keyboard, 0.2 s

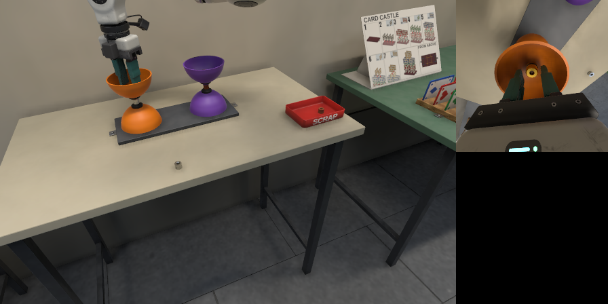R -292 307 745, 0 100 0, 90 0 -43, 36. Base. Camera 461, -3 61 79, 100 5 0

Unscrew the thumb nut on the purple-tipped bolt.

> d1 r27 w1 e1 z6
